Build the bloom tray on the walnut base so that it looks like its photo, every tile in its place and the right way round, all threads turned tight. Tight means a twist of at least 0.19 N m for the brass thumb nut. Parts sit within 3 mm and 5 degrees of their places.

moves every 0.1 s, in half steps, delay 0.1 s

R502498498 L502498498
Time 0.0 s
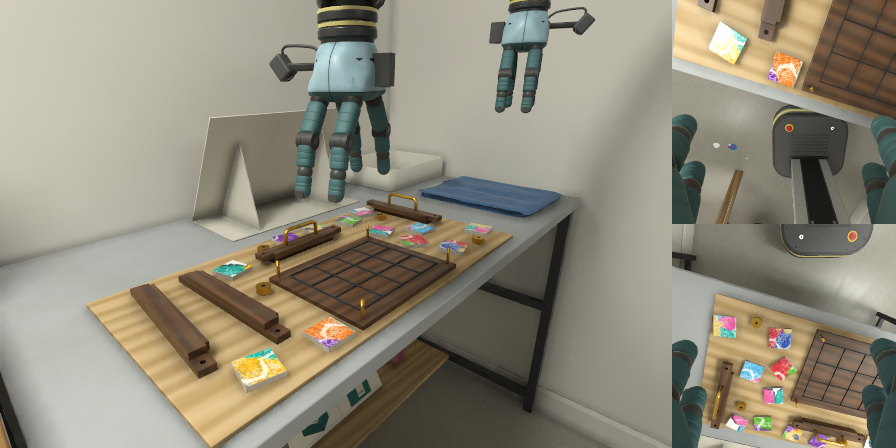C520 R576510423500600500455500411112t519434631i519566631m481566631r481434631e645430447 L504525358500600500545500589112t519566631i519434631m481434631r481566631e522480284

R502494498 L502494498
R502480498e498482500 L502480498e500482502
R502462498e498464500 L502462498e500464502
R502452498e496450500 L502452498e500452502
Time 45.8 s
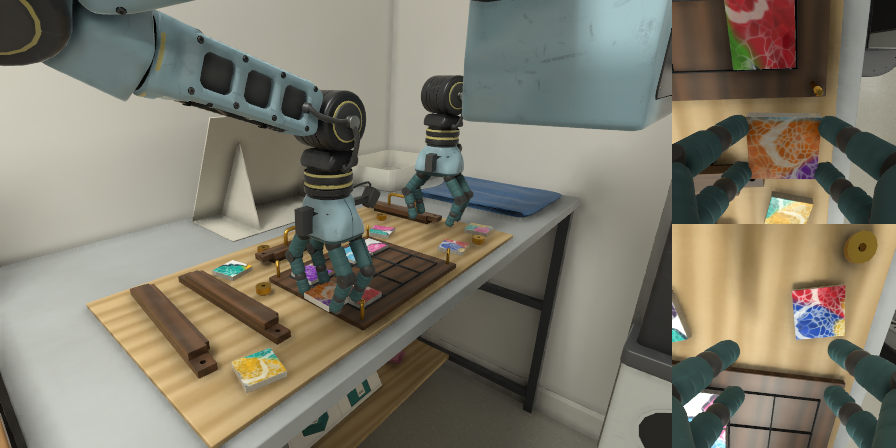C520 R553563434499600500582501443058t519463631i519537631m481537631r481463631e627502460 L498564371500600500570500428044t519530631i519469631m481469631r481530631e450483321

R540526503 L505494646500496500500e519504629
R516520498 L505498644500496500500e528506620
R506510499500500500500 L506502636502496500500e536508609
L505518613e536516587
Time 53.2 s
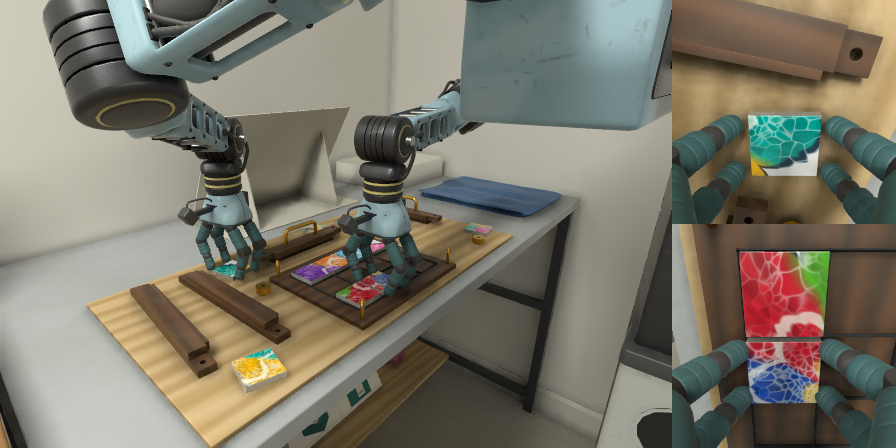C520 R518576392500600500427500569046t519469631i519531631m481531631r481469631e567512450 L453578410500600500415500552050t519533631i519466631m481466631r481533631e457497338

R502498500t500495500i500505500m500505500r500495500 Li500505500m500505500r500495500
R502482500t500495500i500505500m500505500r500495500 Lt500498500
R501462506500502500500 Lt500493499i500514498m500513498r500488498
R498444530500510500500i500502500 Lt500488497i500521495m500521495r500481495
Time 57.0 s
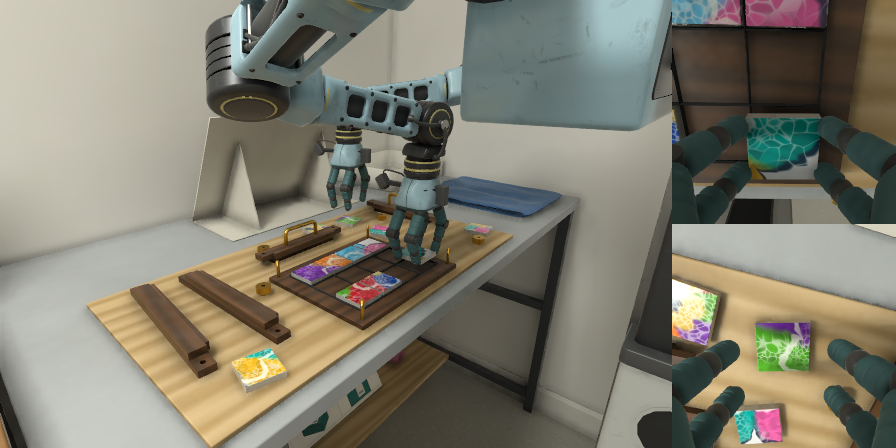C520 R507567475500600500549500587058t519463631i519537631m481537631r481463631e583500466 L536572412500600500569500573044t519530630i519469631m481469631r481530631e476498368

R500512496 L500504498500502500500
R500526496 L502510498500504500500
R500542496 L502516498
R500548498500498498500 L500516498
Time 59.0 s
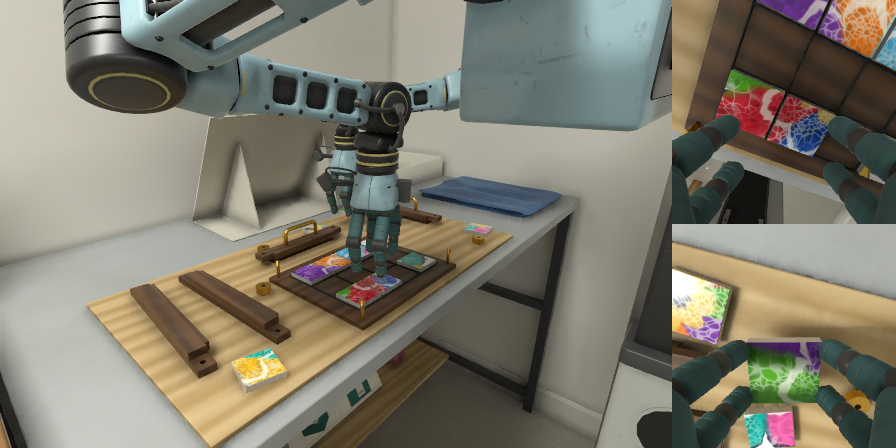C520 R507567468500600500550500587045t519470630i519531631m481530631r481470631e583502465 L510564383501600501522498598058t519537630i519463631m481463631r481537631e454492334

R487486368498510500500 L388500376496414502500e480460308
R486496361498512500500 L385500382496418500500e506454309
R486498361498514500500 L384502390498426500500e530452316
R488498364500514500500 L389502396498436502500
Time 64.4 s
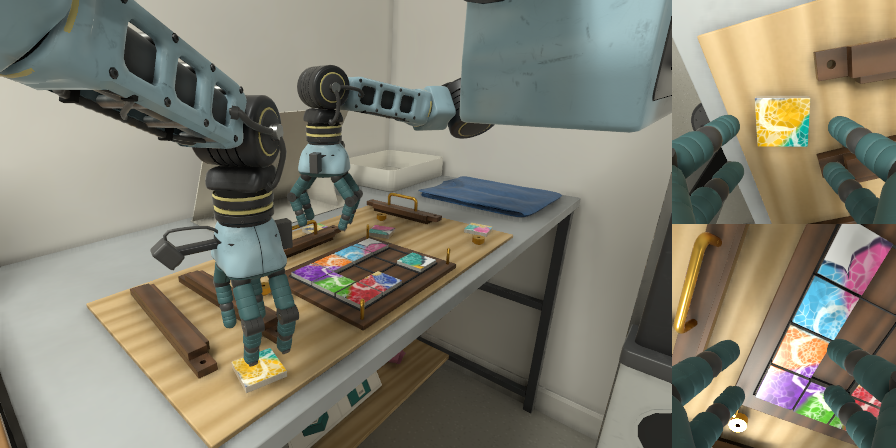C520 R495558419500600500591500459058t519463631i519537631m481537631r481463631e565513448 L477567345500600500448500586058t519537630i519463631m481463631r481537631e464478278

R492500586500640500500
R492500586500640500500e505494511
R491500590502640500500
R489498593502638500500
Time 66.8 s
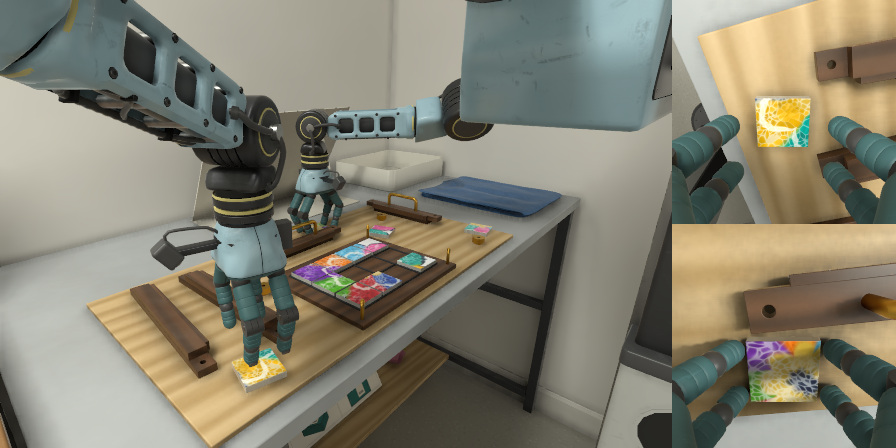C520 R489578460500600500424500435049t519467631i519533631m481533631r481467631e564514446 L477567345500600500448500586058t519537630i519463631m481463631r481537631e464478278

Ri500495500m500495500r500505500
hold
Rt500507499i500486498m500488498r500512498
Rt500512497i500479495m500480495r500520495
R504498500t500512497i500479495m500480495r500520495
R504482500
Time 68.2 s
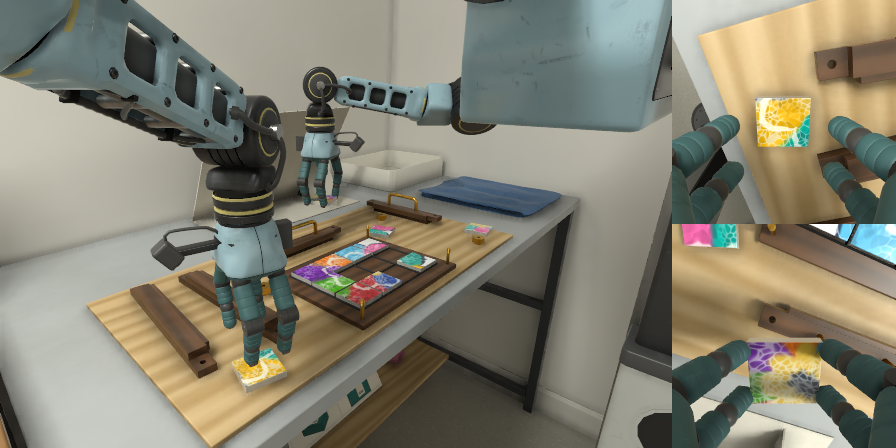C520 R493557450499600501471501404045t519470630i519531631m481531631r481470631e569512452 L477567345500600500448500586058t519537630i519463631m481463631r481537631e464478278

R531498427498372498500
R530500429498370498500
R530500429498370498500
R530500431498370498500
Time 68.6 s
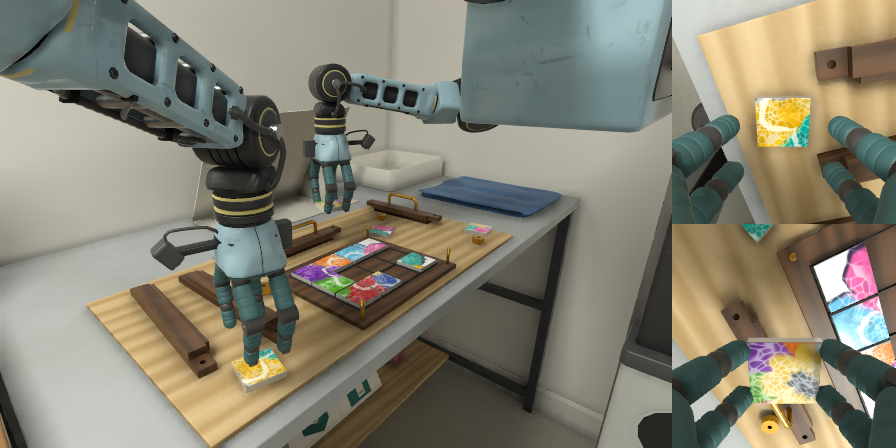C520 R499557436500600501555501416045t519470630i519531631m481531631r481470631e573511455 L477567345500600500448500586058t519537630i519463631m481463631r481537631e464478278

R530500431498372500500
R530498431498372500500
R530500429498372500500
R531498427500372500500
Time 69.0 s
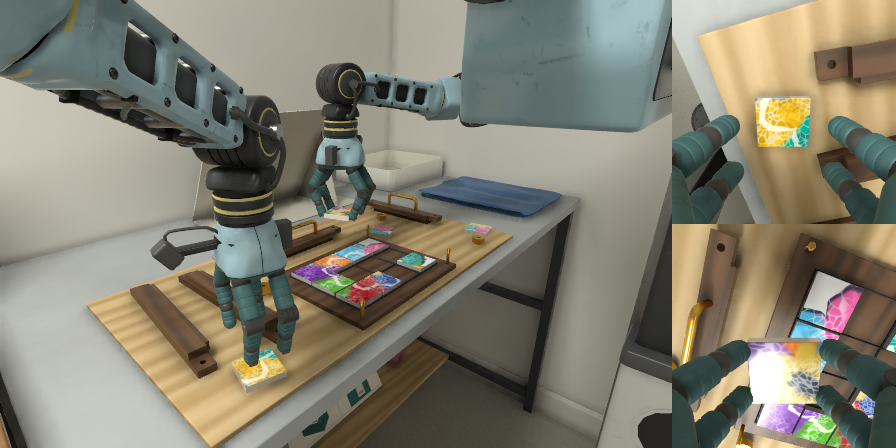C520 R504557424500600500598500479045t519470630i519531631m481531631r481470631e573509457 L477567345500600500448500586058t519537630i519463631m481463631r481537631e464478278

R533502423500372500500e488494499
R534514419498374500500
R536532420498382498500
R528552437498410498500
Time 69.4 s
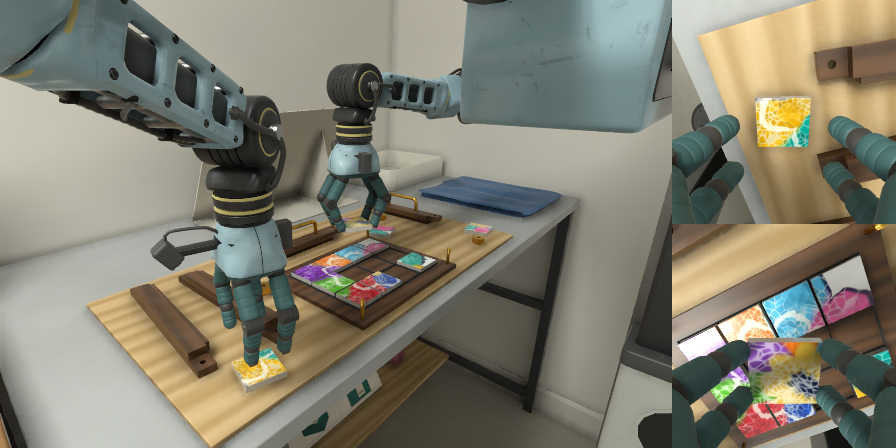C520 R508559412500600500589500545045t519470630i519531631m481531631r481470631e571508456 L477567345500600500448500586058t519537630i519463631m481463631r481537631e464478278

R519566460500442500500
R510562483
R507550495
R504528498498498500500
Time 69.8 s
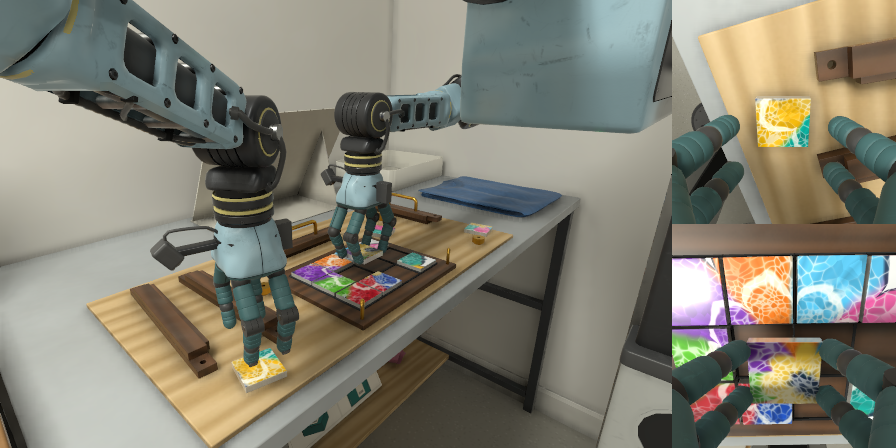C520 R511570405500600501569499572045t519470630i519531631m481531631r481470631e570511454 L477567345500600500448500586058t519537630i519463631m481463631r481537631e464478278

hold
hold
hold
R500502500504500498500
R498508500506500497500
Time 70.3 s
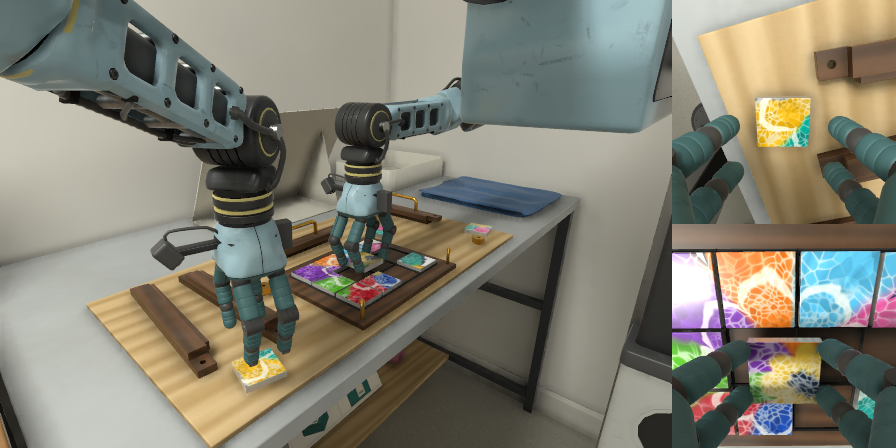C520 R511572405501600500569500573045t519470630i519531631m481531631r481470631e570511453 L477567345500600500448500586058t519537630i519463631m481463631r481537631e464478278

R496512500509500493500
R498512500507500493500
R500510498
R502510500502500498500t500508499i500484497m500485497r500514497 L502500500
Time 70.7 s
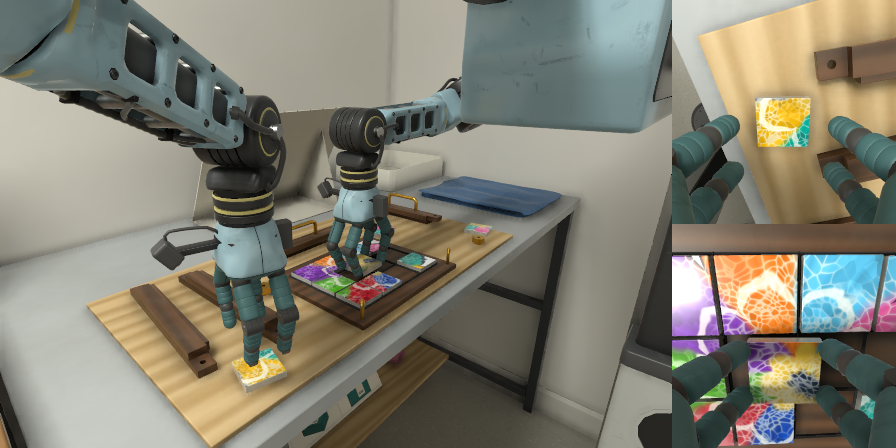C520 R511574405504600504569494573045t519470630i519531631m481531631r481470631e567511451 L477567345500600500448500586058t519537630i519463631m481463631r481537631e464478278

Rt500503499i500495499m500495499r500505499 L504512498
Rt500499500i500501500m500501500r500499500 L504526498500498500500
Rt500497500i500503500m500503500r500497500 L502540498
Rt500496500i500504500m500504500r500496500 L502546498
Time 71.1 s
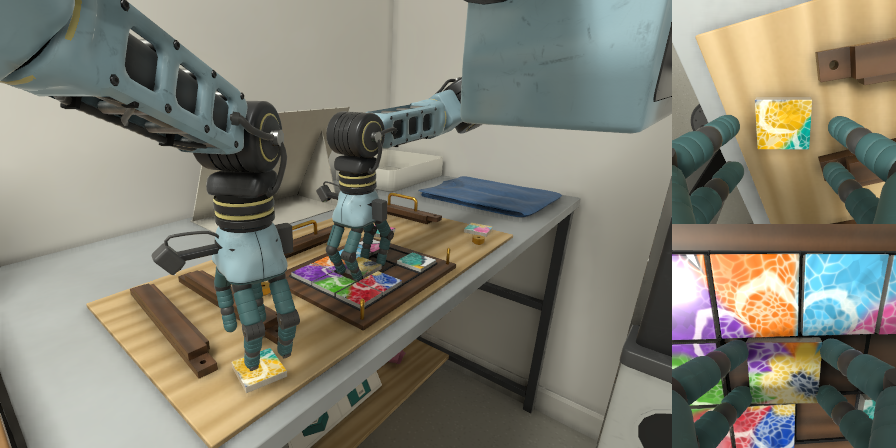C520 R511575405505600505569493572048t519469630i519532631m481532631r481468631e566512451 L477570345500600500448500585058t519537630i519463631m481463631r481537631e463479279

R504492500495500505500t500497500 L502544498
R504486500491500511500i500502500 L504536500t500495500i500505500m500505500r500495500
R504488500491500511500 L504522500
R500494498 L504512500t500495500i500505500m500505500r500495500
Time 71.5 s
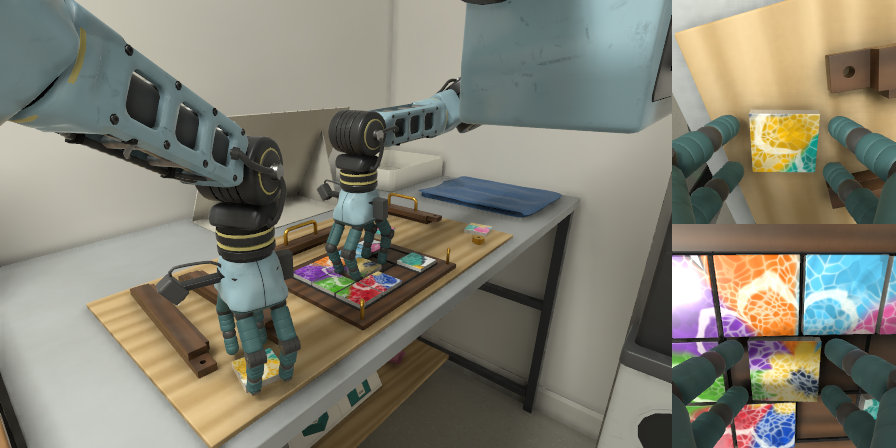C520 R511574405501600502569498573054t519466630i519535631m481535631r481465631e569511453 L477577345500600500447500585054t519535630i519464631m481465631r481535631e461482282

R495498493 Lt500496500i500505500m500505500r500495500
R491498487t500499500 Lt500496500i500505500m500505500r500495500
R488498484 Lt500498500m500504500
R488500484 Lt500493499i500512498m500512498r500489498
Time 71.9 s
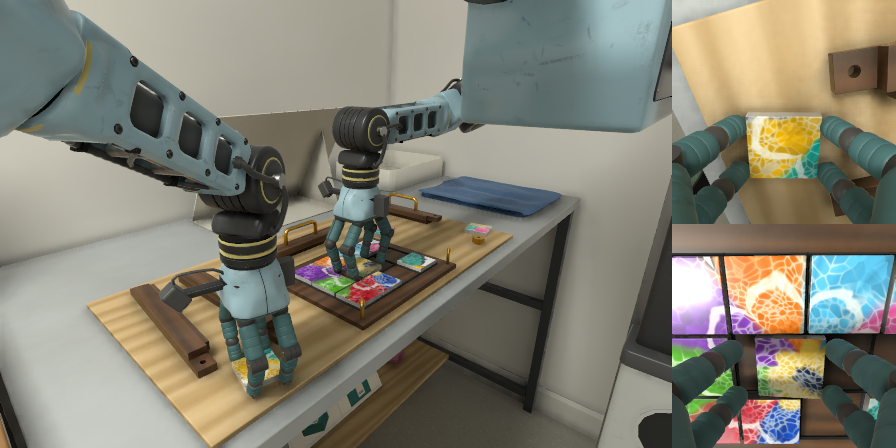C520 R510573404500600500569500573054t519465630i519535631m481535631r481465631e568512452 L477578345500600500448500585047t519531631i519468631m481468631r481532631e461482282

R488500484t500500501 Lt500488498i500519496m500519496r500481496
R488500484 L502498500t500487497i500521495m500521495r500480495
R489498489 L502480500
R495496491t500498500i500501500m500502500r500498500 L504460504
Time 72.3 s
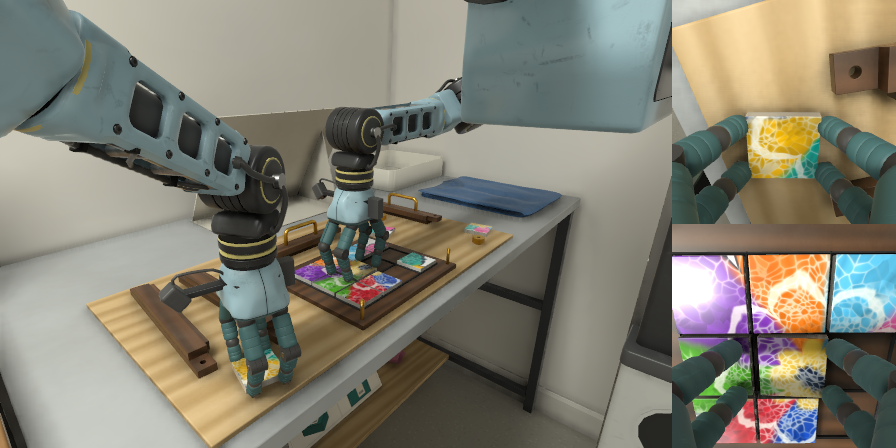C520 R507573401500600501569500573055t519465631i519536631m481535631r481465631e565512449 L477578345500600500447500585044t519530630i519469631m481469631r481530631e462482282

R502478498 L513436526
R515462508500506500500 L528426554500496500500
R544458533500530500500i500501500 L557442579500492500500e458514580
R576466559500560500500 L584466594500490500500e446530620
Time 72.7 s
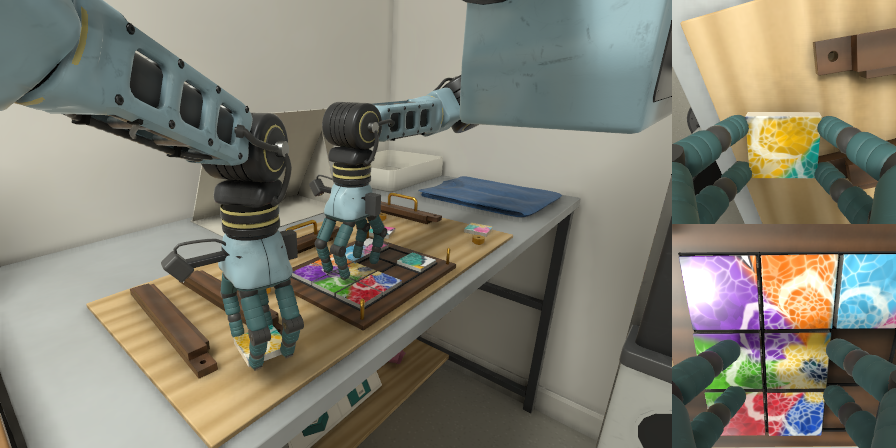C520 R507569401500600501570500571057t519463631i519536631m481537631r481464631e567511452 L480568350500600500446500584044t519530630i519469631m481469631r481530631e459481286

R603482581498594500500 L601486600500488500500
R618492590498620500500 L607494599500486500500
R618498588500636498500 L605498599500484500500
R615502584500642498500 L603498603502482498500
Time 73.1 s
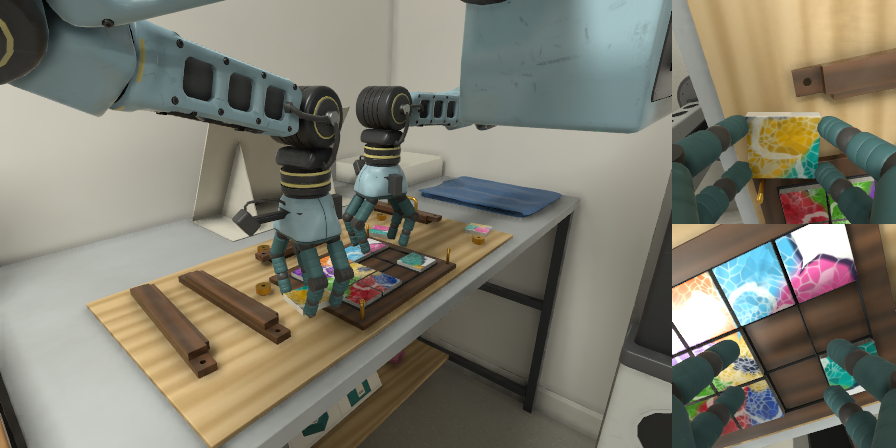C520 R522566412499600499595501532058t519463631i519537631m481537631r481463631e583511459 L494565365500600500441500581044t519530630i519469631m481469631r481530631e453488306

R607502579500642498500 L598498604502482498500e524548656
R604504577500642498500 L598498606502484498500e539542650
R602502576500642498500 L597500604502486500500e552536641
R602502576500642498500 L591502601502488500500
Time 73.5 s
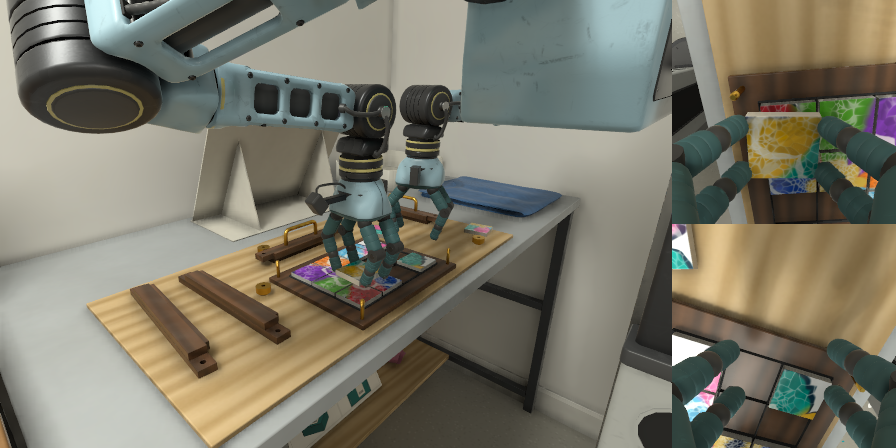C520 R542566428499600500580501440058t519463631i519537631m481537631r481463631e614507463 L513565386500600499432500573044t519530630i519469631m481469631r481530631e458498340

R606502577500642498500 L579512586502490500500
R607502579500640498500 L563522568502492498500
R607500579500634498500 L538532541
R606500579500624498500 L516532518
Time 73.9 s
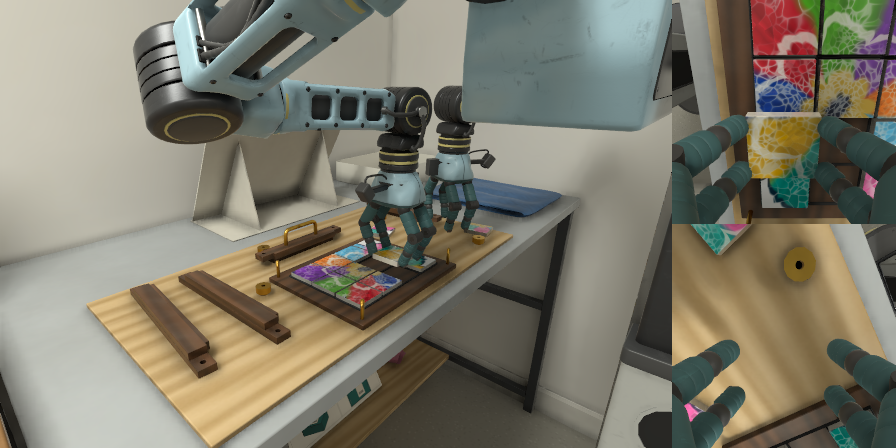C520 R561567443499600500507500400058t519463631i519537631m481537631r481463631e635491461 L526568401500600499428500569044t519530630i519469631m481469631r481530631e468503355

R594498572500602498500 L502524504
R581498562500578498500 L498512498
R563498546500552500500
R545500531500532500500
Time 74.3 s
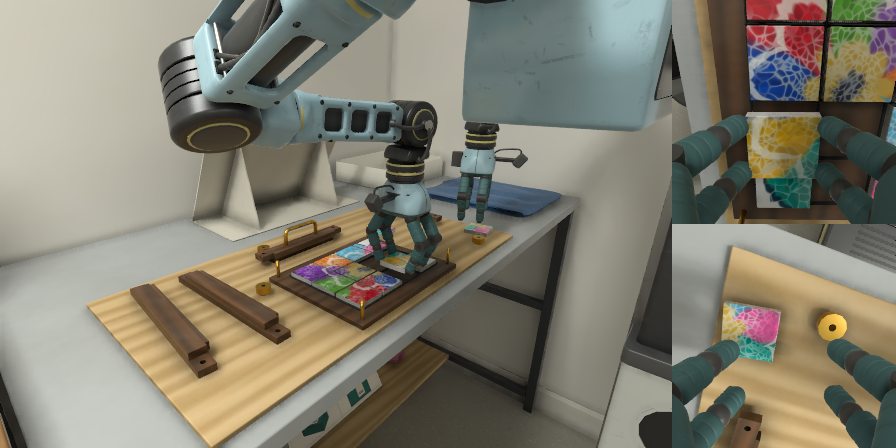C520 R577567455500600500450500413058t519463631i519537631m481537631r481463631e644473458 L527571402500600500428500569044t519530630i519469631m481469631r481530631e469505355

R526500517500516500500
hold
hold
hold
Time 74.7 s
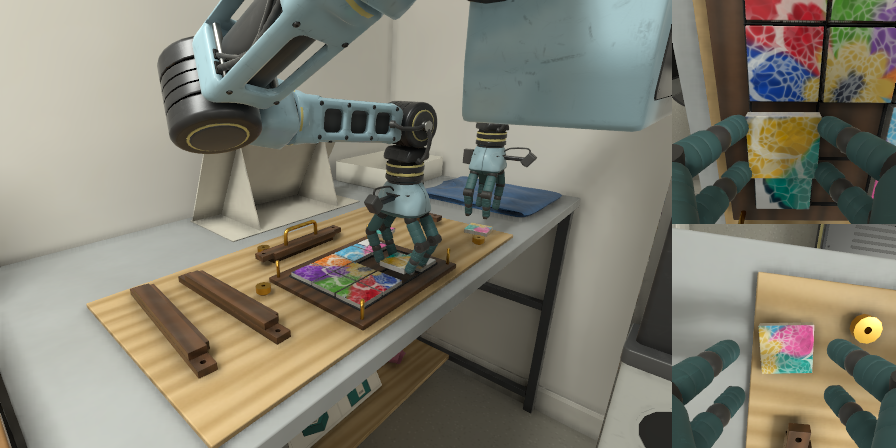C520 R581567459499600500441500419058t519463631i519537631m481537631r481463631e645469457 L527571402500600500428500569044t519530630i519469631m481469631r481530631e469505355

hold
hold
R498498496 L498500496
R497498494 L496500496
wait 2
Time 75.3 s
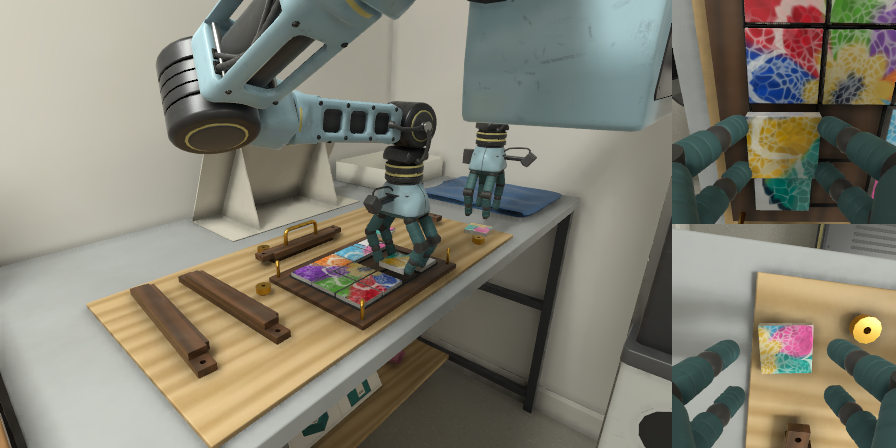C520 R581567458500600500441500419058t519463631i519537631m481537631r481463631e645470457 L527572402500600500428500569044t519530630i519469631m481469631r481530631e468505354

hold
hold
R500512498 L502504496
R498526498 L502510496
R496540498 L502516498
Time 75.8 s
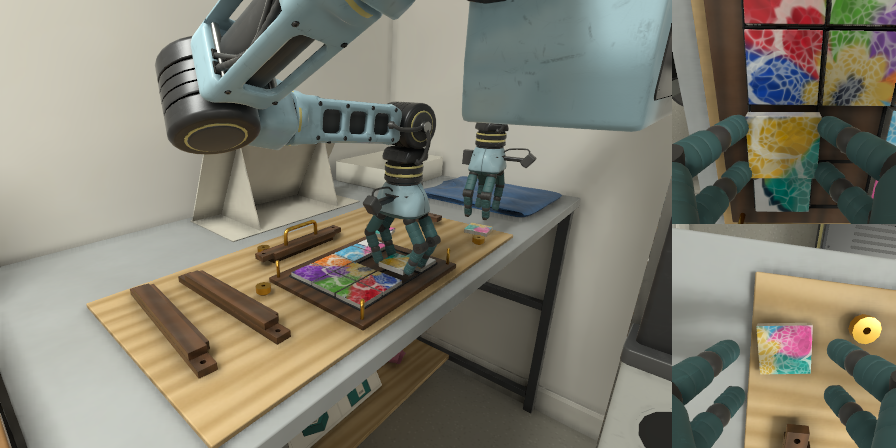C520 R581568458500600500441500419058t519463631i519537631m481537631r481463631e645470457 L527572402500600500428500569044t519530630i519469631m481469631r481530631e468505354

R496546500 L500518498
R498544498 L500516498
R498536498t500505500i500495500m500495500r500505500 L500514496t500492499i500515497m500515497r500486497
R500522498 Lt500497499i500505499m500505499r500495499
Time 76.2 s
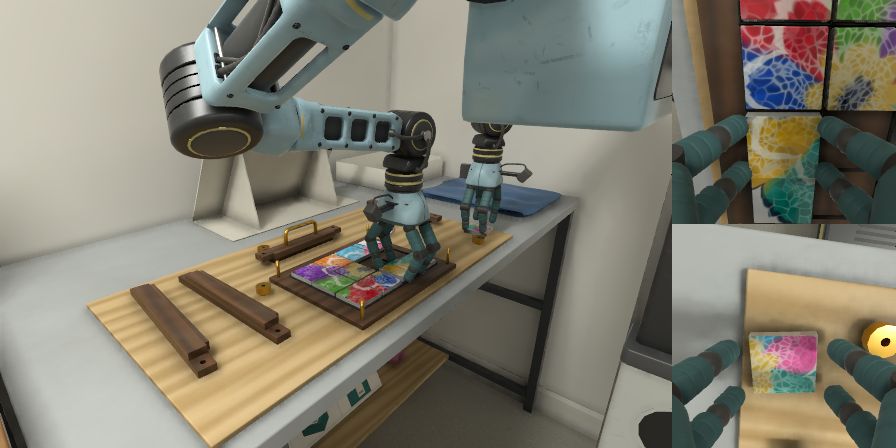C520 R580576458500600500441500419058t519463631i519537631m481537631r481463631e643476458 L527575402500600500428500569044t519530630i519469631m481469631r481530631e469506354

R500512496t500505500i500495500m500495500r500505500 Lt500501500i500499500m500499500r500501500
Rt500505500i500495500m500495500r500505500 Lt500503500i500497500m500497500r500503500
Rt500505500i500495500m500495500 L498496498t500505500i500495500m500495500r500505500
Rt500504499i500493499m500493499r500507499 L496482498t500505500i500494500m500494500r500506500
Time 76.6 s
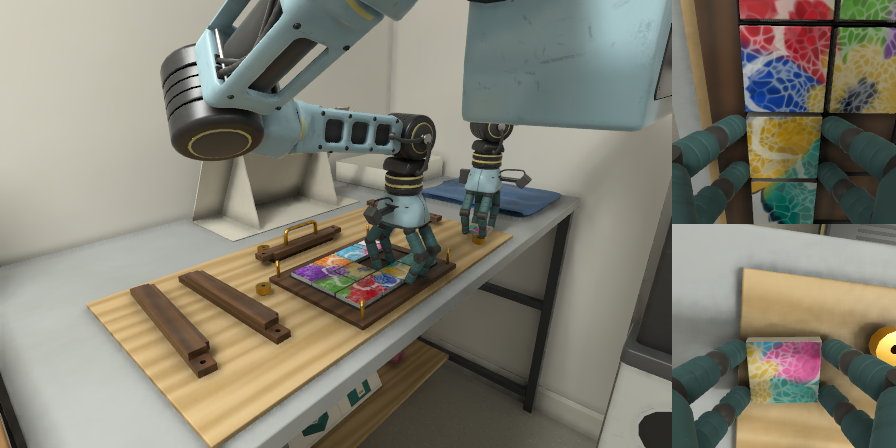C520 R580578458500600500441500419047t519469631i519532631m481532631r481468631e643479458 L527576402500600500428500569051t519533630i519466631m481466631r481533631e469506354

Rt500508498i500485497m500486497r500514497 L488466497500502500500i500496500m500496500r500504500
Rt500513497i500478495m500479495r500521495 L457456491500512500500
R500498498 L421458485500526500500t500495501i500505500m500505500r500495500
R500482498i500479495 L384468478500544500500
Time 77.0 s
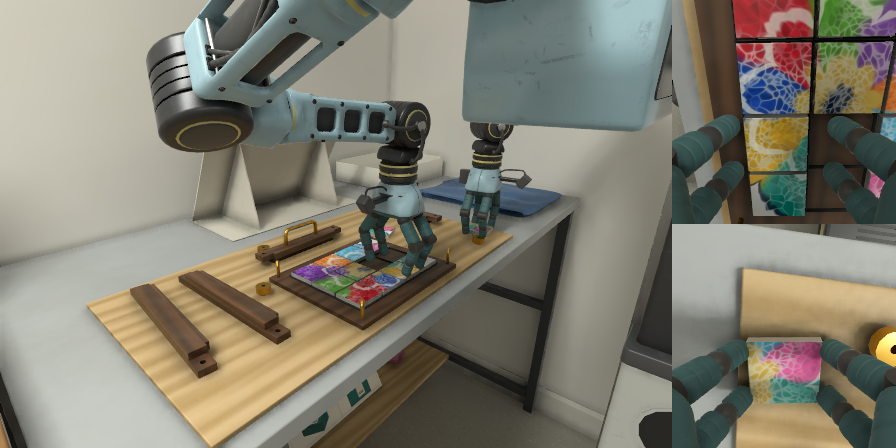C520 R580578458499600500441499419045t519470631i519531631m481531631r481470631e643479458 L523570401500600500430500572057t519537630i519463631m481463631r481537631e467504353

R493464493500494498500 L360480473500558500500i500505500m500505500r500495500
R471448476500472498500i500480495 L348488470500570502500t500495500i500505500m500505500r500495500
R445448457500444500500 L346490470500578502500t500499500i500501500m500501500r500499500
R424462443500414500500 L344490470500586502500t500495499i500506499m500506499r500494499
